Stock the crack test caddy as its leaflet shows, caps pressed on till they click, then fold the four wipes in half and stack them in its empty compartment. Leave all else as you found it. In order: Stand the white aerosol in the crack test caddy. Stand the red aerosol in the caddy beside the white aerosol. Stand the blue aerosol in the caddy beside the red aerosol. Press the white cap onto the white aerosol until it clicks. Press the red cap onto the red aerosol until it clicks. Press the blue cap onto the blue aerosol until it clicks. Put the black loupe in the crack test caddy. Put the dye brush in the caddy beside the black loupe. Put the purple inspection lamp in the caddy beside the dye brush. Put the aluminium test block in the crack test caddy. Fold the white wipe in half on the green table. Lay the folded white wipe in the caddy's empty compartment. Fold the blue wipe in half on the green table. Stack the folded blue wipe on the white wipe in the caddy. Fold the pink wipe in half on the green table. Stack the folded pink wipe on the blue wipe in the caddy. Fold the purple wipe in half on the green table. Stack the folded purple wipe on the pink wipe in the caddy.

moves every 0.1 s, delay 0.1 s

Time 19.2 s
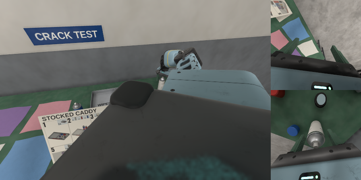C541 R557638435500600500420500560076e559552364 L355547228500600501454501411110e391526168 E437541

R500500500
hold
R500500500500500500460
R500500500500500500460
R500500500500500500460
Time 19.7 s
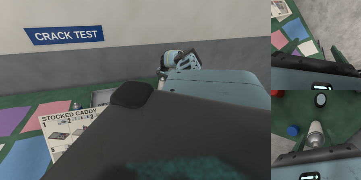C541 R557638435500600500420500559064e559552364 L355547228500600501454501411110e391526168 E437541

R500500500500500500460
R500500500500500500490
R500500500500500500490
R500500500500500500490
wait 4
R499493500
R499483500
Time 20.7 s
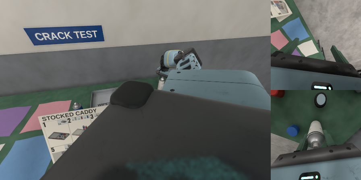C541 R557638435500600500420500560049e559552364 L355547228500600501454501411110e391526168 E437541

R498469500
R496459499
R485457498
R471462497
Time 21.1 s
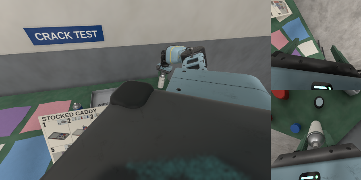C541 R555626435500600500420500559049e565549361 L355547228500600501454501411110e391526168 E437541

R457477496
R449491495
R444498494
R444500494
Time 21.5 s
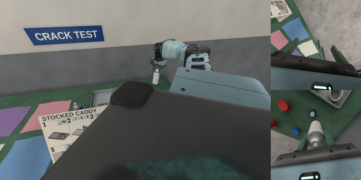C541 R542615433501600500420500559049e565548361 L355547228500600501454501411110e391526169 E437541

R445500494
R446500494
R450501494e473498509
R457504495500500501500
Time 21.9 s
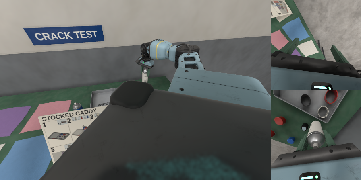C541 R515615430501600500420500559049e555548365 L355547228500600501454501411110e391526168 E437541

R470510498
R483519498
R492520499
R497516500
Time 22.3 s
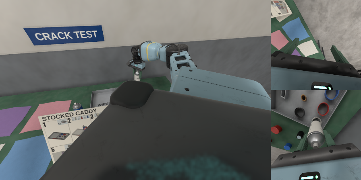C541 R502619429500600500420500559049e546549368 L354547228500600501454501411110e391526169 E437541

R500509500
hold
hold
hold
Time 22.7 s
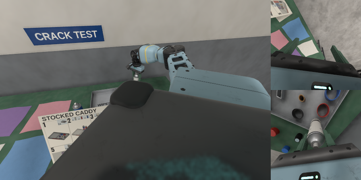C541 R500625429500600500420500559049e544550368 L354547228500600501454501411110e391526168 E437541

R501505501
R502510502
R502512502
R500511501
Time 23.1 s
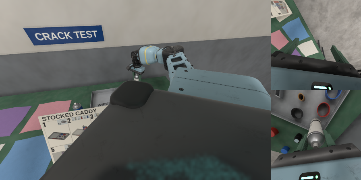C541 R501628429500600500420500559049e543551368 L354547228500600501454501411110e391526168 E437541

R499511500
R500511500
R500510500
R501510499
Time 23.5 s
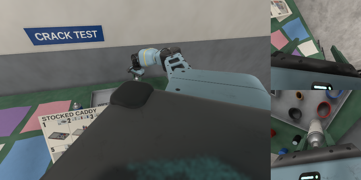C541 R501633429500600500420500559049e541552368 L354547228500600501454501411110e391526168 E437541

R500510500
R500509500
R500505500
hold
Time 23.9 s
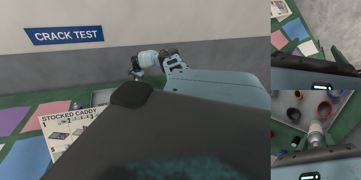C541 R501636430500600500420500560049e539554369 L354547228500600501454501411110e391526169 E437541

hold
hold
R500502500500500500523
R500501500
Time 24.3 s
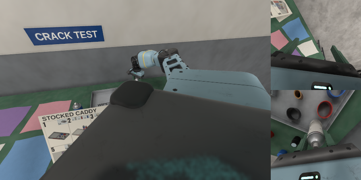C541 R501636430500600500420500559049e539554369 L354547228500600501454501411110e391526169 E437541

hold
hold
hold
hold
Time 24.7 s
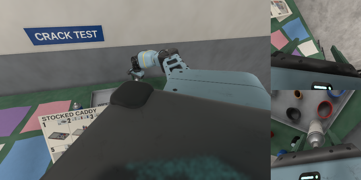C541 R501637429500600500420500559072e539554369 L355547228500600501454501411110e391526169 E437541

hold
hold
R500493500
R500484500
R501471500
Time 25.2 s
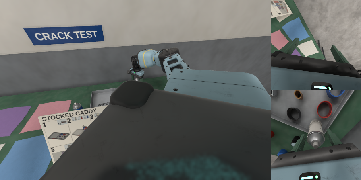C541 R501635429500600500420500560072e540554368 L354547228500600501454501411110e391526168 E437541

R501462499
R504455497
R511456494
R525469487
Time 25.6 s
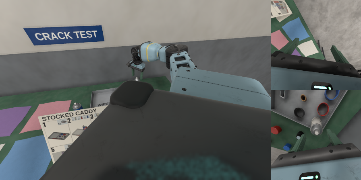C541 R502618429500600500420500559072e546549368 L354547228500600501454501411110e391526168 E437541

R539486479500500500503
R546496475
R547500474e549504476
R546501474e544508475
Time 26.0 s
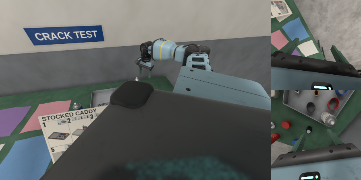C541 R519611420500600501420499559075e565547361 L354547228500600501454501411110e391526169 E437541

R545501474
R546499474
R548502474
R546500475e532504467
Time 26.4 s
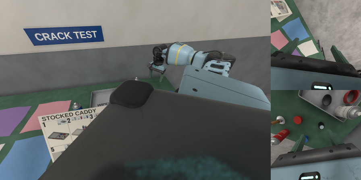C541 R538612409500600501420499559075e583550349 L354548228500600501455501411110e391526169 E437541

R546500475499500500503e530504464
R546500474e527503464
R546499474e525501462
R546500475e522500463
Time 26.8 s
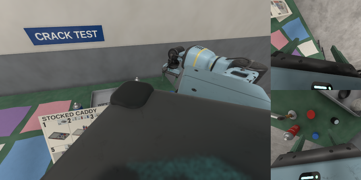C541 R559611397500600500419500559078e598551333 L355547228500600501454501411110e391526168 E437541

R547501474e520499462
R546500474e517499462
R545501475500500499503e514499464
R538505479e510501470
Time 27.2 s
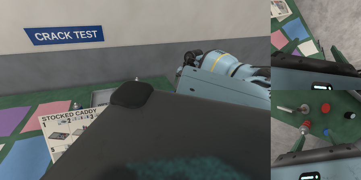C541 R577611388499600500420500559078e606551316 L355547228500600501454501411110e391526168 E437541

R529510484e506503478
R517515491
R506515498
R500509501
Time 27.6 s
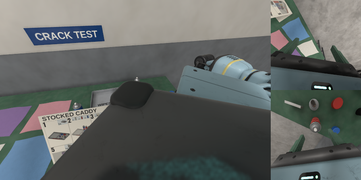C541 R590616380500600500419500559081e610552306 L355547228500600501454501411110e391526168 E437541

hold
hold
hold
R499506499500500500497
R498514498500500500496
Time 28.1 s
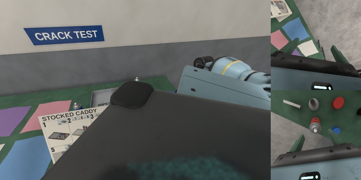C541 R590618380500600500419500559081e610553307 L355547228500600501454501411110e391526168 E437541

R498522498
R499528499e499498505
R500531499e499489510
R500530500e498486513
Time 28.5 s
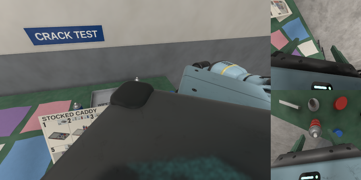C541 R589626380500600500419500559077e609554307 L355547228500600501454501411110e391526168 E437541

R500524500500500500497e497487513
R500516500e496489511
R500508500e498494506
hold
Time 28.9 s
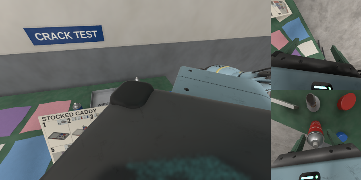C541 R589637380500600500420500559074e608548313 L355547228500600501454501411110e391526168 E437541

hold
hold
R500500500500500500460
R500500500500500500460
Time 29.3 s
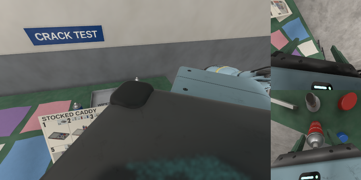C541 R589638380500600500420500559074e608548314 L354547228500600501454501411110e391526169 E437541

R500500500500500500460
R500500500500500500460
R499500500500500500490
R499500500500500500490
R500500500500500500490
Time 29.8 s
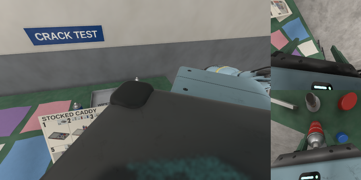C541 R589638380500600500420500560050e608548313 L354547228500600501454501411110e391526169 E437541

hold
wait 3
R499493500e499490502
R499484501e499480503
R498471501
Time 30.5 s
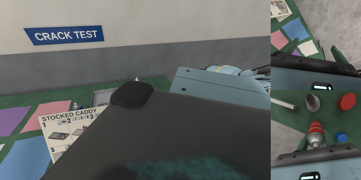C541 R589636380500600500420500560050e608546314 L355547228500600501454501411110e391526168 E437541

R496462502
R487459504
R474463507
R461477511e493494515
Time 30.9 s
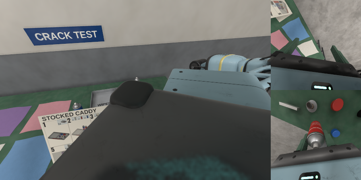C541 R585620381500600500420500560050e607537313 L354547228500600501454501411110e391526169 E437541

R453491514e490502525
R449499515e487504530
R449500514e485503532
R449500513e482504532
